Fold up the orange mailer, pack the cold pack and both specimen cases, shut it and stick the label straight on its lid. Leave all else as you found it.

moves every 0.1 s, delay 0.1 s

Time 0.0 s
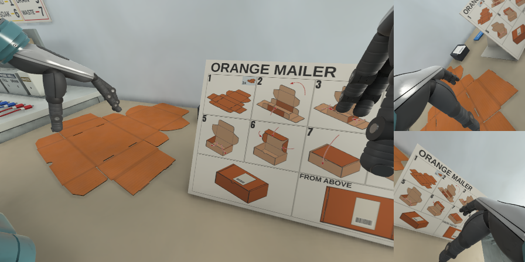C532 R540517279501600500559499581096t515488623i521606624m504606625e585492221 L442535319500600500442500419096t515512623i521394624m504394625e381541292 E536532

hold
R500498500 L500498500
R499494499e500499503 L499494499e501497503
R499489498e499496504 L499489499e501492503
R499484498e498491502 L499484498e500486501
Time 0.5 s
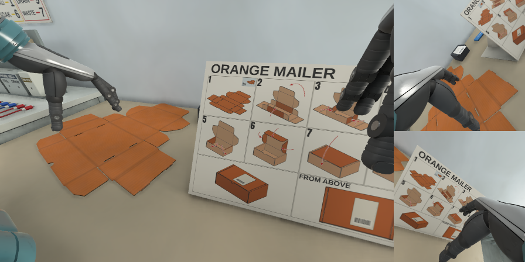C532 R541517279501600500559499581096t515488623i521606624m504606625e585493223 L443535320500600500442500419096t515512623i521394624m504394625e383542294 E536532

R499480499501500499500e496487500 L499480499501500500500e499481499
R499476500e495485499 L500476499e500477500
R499473499e494484499 L500474499e501476502
R500475499e494483498 L500475500e500476500
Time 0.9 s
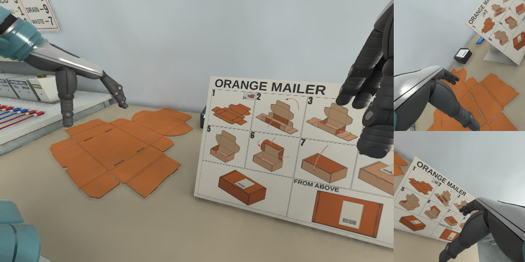C532 R544516283501600501559498581096t515488623i521606624m504606625e586496227 L445534324500600501442501419096t515512623i521394624m504394625e386542299 E536532

R500478500e495483497 L500477500e498477497
R500479500e496484497 L500479500e497477496
R500479500e496484497 L500479500e497477496
R500481500e496484496 L500480500e497478495
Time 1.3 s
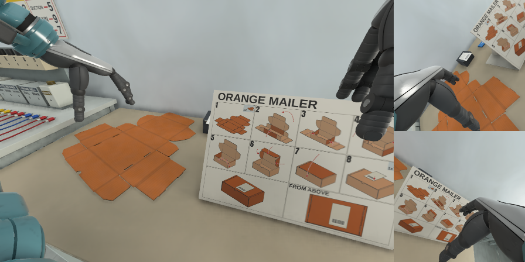C532 R547516287501600501559498581096t515488623i521606624m504606625e587498230 L448534328500600501442501419096t515512623i521394624m504394625e388541302 E536532

R500482500e496484496 L500481500e496479495
R500482500e496484497 L500482500e496480495
R500480500e496484497 L500480500e497478496
R500480500e496484497 L500480500e497478496
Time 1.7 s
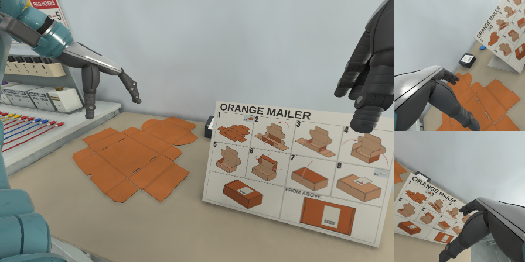C532 R549516291501600501559498581096t515488623i521606624m504606625e588500232 L451534332500600501442501419096t515512623i521394624m504394625e390540304 E536532

R501481500e496485497 L500481500e497478495
R501481501e496485498 L500481500e497478495
R500481501e496484497 L500481500e497478495
R500481500e496484497 L500481500e497477495
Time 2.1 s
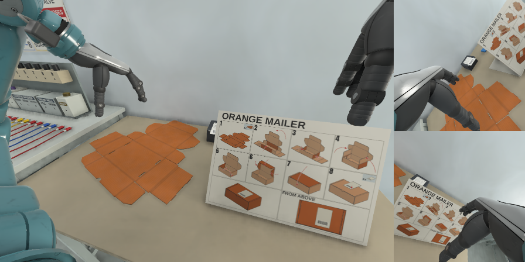C532 R552517295501600501559498581096t515488623i521606624m504606625e589502235 L454535336500600501442501419096t515512623i521394624m504394625e391539306 E536532

R500480500e496484498 L501480501e497476495
R501479501e495483498 L501479501e497474495
R501478501e495483498 L500477500e497473495
R501478501e495483499 L500477500e497472494
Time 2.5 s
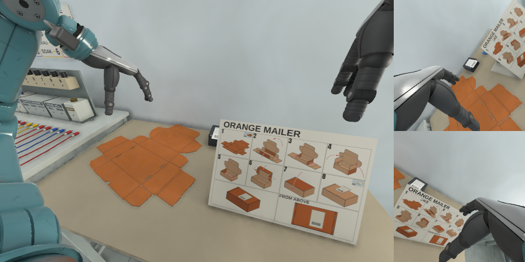C532 R555518300501600501559498581096t515488623i521606624m504606625e590505238 L457535340500600501442501419096t515512623i521394624m504394625e393538308 E536532

R500480501500500500500e495484499 L501479501500500500500e496472493
R500483501e496487500 L501483501e495475493
R501487501499500501500e498491501 L501488501e496480494
R501493501e498496502 L500493501499500500500e498488496
